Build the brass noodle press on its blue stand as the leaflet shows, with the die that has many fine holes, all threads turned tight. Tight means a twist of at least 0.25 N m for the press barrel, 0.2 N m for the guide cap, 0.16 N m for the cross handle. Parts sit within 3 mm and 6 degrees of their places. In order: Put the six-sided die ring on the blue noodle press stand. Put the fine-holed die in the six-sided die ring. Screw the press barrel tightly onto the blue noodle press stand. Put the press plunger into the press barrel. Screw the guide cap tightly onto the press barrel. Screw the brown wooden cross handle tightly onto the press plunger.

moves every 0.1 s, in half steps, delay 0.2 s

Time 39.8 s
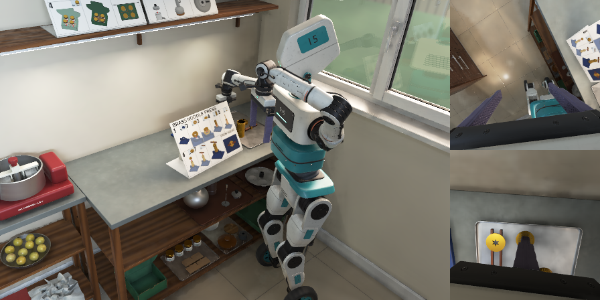C532 R516804840500600500581500559000e521705772 L545696600500600500467500594128e602645554

R504490501500500500540
R500480500500500500540
R498474500500500500540
R500480500500500500540
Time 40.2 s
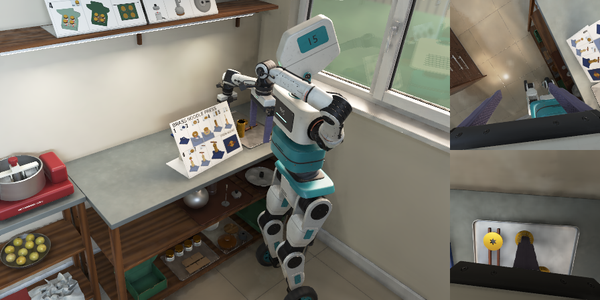C532 R517803840500600500581500559000e521705772 L545696601500600500467500594128e602645554

R500488498500500500540
R500494500500500500534
hold
hold
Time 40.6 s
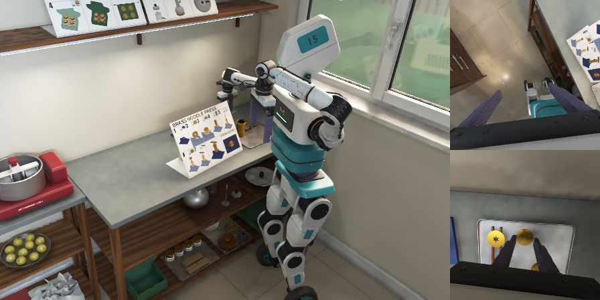C532 R517799840500600500581500559055e520703771 L545696601500600500467500594128e602645554

R500500500
R500502500
R500514500
R498526500
R498530500
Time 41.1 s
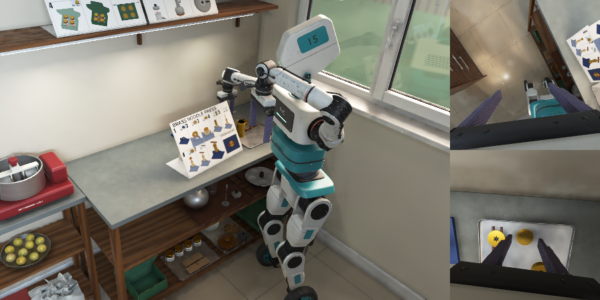C532 R517799840500600500581500559070e520703771 L545696600500600500467500594128e602644554

R500526500e507508505
R500514500
hold
hold
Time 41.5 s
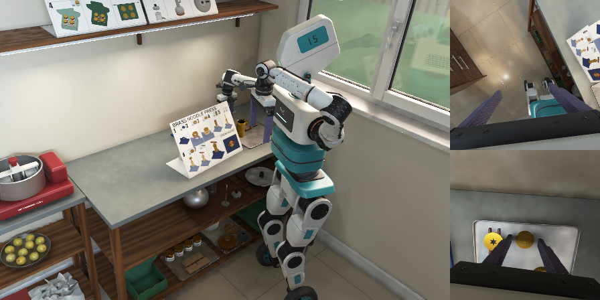C532 R517805840500600500581500559070e521706772 L545696601500600500467500594128e602645554

R498502500500500500460
R498502500500500500460
R500502500500500500460
R500502500500500500460
R500502500500500500490
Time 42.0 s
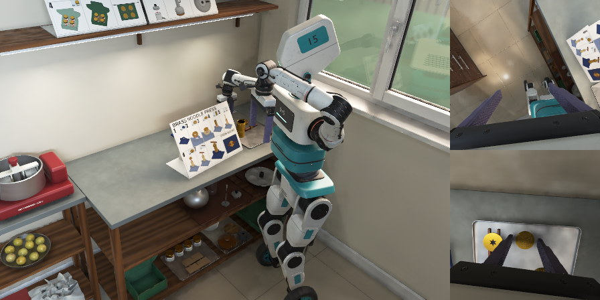C532 R517805840500600500581500559056e521706772 L545696600500600500467500594128e602645554

R500502500500500500490
R500502500500500500490
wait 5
R500484500
R495466493
R474454473
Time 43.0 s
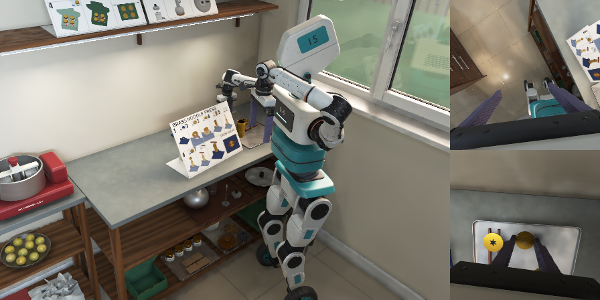C532 R517804840500600500581500559049e521706772 L545696600500600500467500594128e602645554

R453450453
R441454439e458460440
R437460432
R435462430
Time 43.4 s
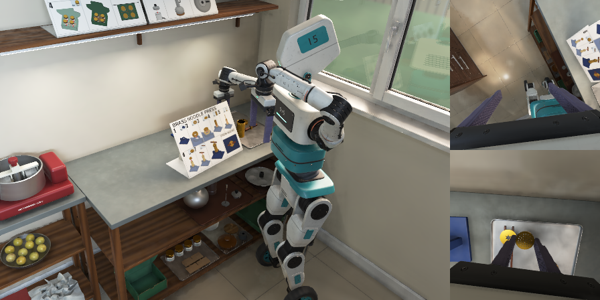C532 R510794833500600501581500559049e515699765 L545696600500600500467500594128e602645554

R433464430
R431464429
R433462430e480474438
R435462430e486472441
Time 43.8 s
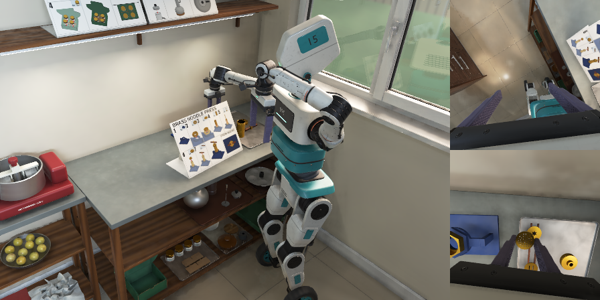C532 R495786817500600501581499559049e507692749 L545696601500600500467500594128e602645554

R433464430
R433464430
R433464430
R435470432
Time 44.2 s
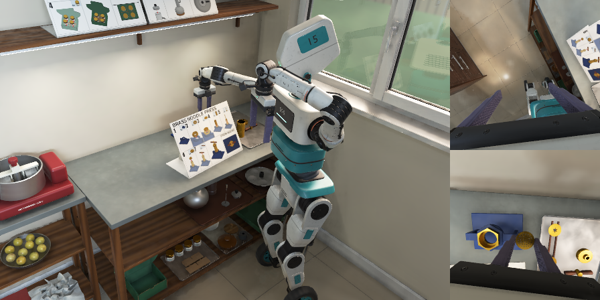C532 R481778802500600501581499559049e503687735 L545696600500600500467500594128e602645554

R438482435e496496463
R450512449e496510477
R465538466e496520489
R483546483
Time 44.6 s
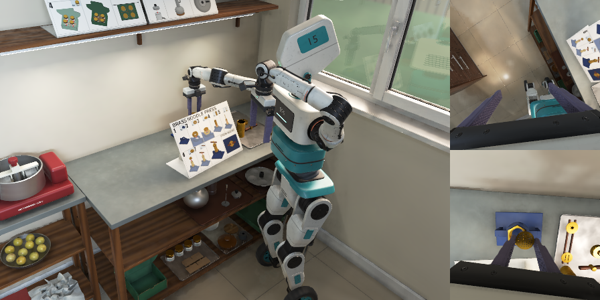C532 R467773787500600501581499559049e502686724 L545696600500600500467500594128e602645554

R495536495
R500518500
hold
hold
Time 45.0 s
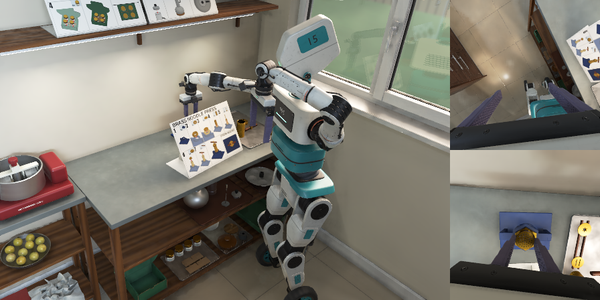C532 R463781783500600500581500559049e501691723 L545696601500600500467500594128e602644554

hold
R500502500
R502504500
R502504500
R500506502498500500513
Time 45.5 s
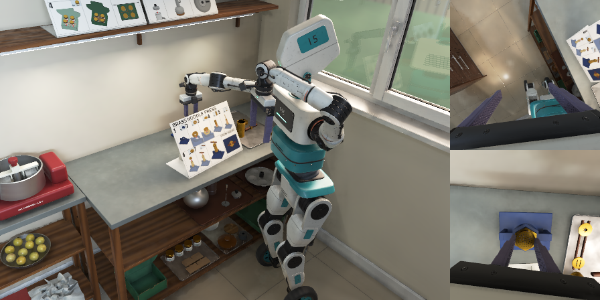C532 R464782783500600500581500559049e501691723 L545696600500600500467500594128e602644554

hold
R500502500500500500500
hold
hold
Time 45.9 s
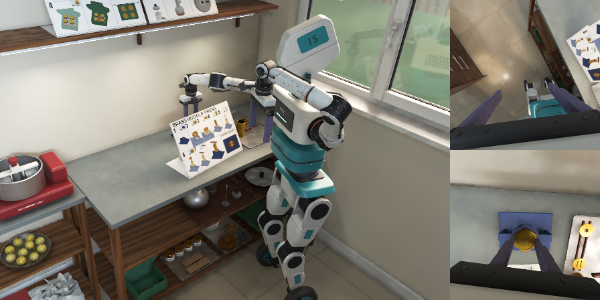C532 R464783784500600499581500559062e501692724 L545696601500600500467500594128e602644554

hold
R502482500
R507462505500498500514
R527452519500490500500
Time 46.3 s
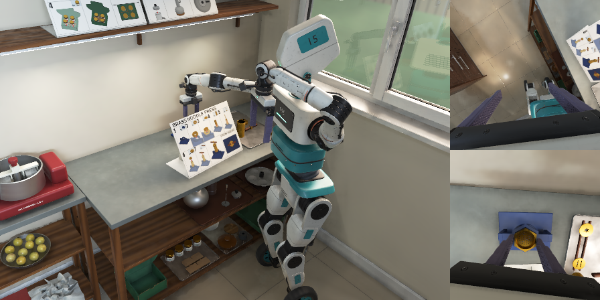C532 R464782784500600500581500559062e501692723 L545696601500600500467500594128e602644554

R550456537500480500500
R569470548500470500500e508462522
R585482551500460500500e512460526
R594486545500452498500e512462524
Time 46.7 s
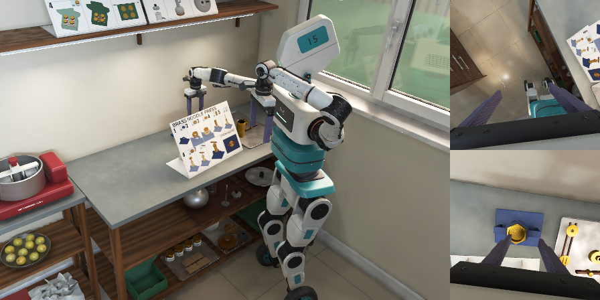C532 R471773789500600500574500568077e502686724 L545696600500600500467500594128e602644554

R599486535500448498500e512462522
R601488526500444500500e515458519
R603488516500440500500e518456515
R603486502502440498500e521452508
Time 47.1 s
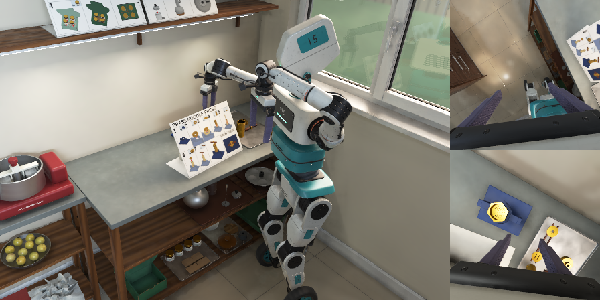C532 R492770799500600500544500590076e505677729 L545696601500600500467500594128e602644554

R603486489500442498500e524448504
R601486477500444498500e526448500
R599488468500448498500e529448497
R594490459500452498500
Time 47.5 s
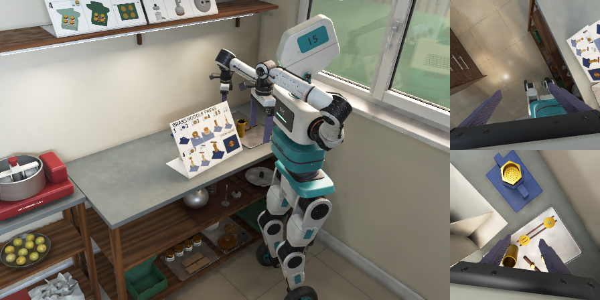C532 R515767798499600500501500600076e510665732 L545696600500600500467500594128e602644554

R587496454500458498500
R568518459500472498500
R544540471500484498500
R521544485
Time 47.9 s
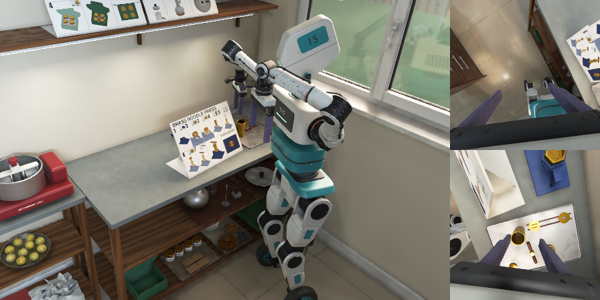C532 R535766789499600500468500595076e517654732 L545696600500600500467500594128e602645554

R507536495
R500520500
hold
hold
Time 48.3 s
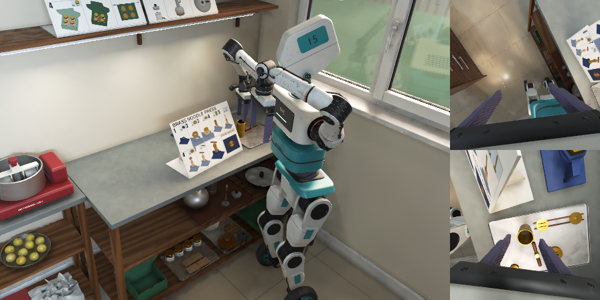C532 R539774786500600500464500593076e518654736 L545696601500600500467500594128e602645554

hold
R502520498
R502542498
R502558502
R500564502e505524554
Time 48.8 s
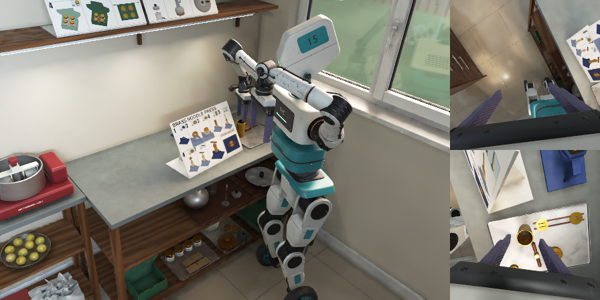C532 R539776786500600500464500593076e517655738 L545696600500600500467500594128e602645554

R500554500
R498538500
R500520500
R500506500
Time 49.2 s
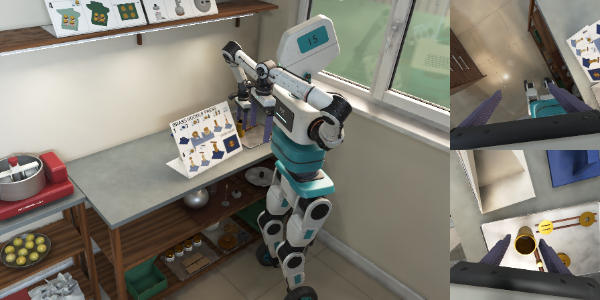C532 R539789787500600500464500593076e518660748 L545696601500600500467500594128e602645554

hold
R498498500500498502460
R500500500500498502460
R500500500500500500460
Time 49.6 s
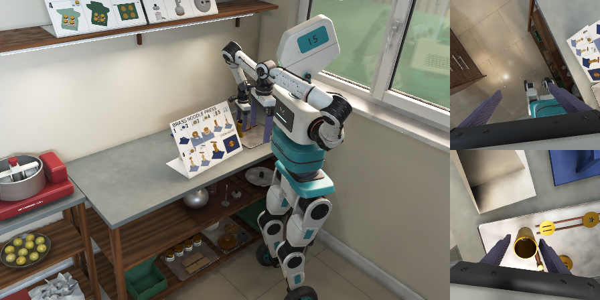C532 R539791786500600500464500593076e518662750 L545696600500600500467500594128e602645554

R500500500
R500500500500500500460
R500500498500500500490
R500500498500500500490
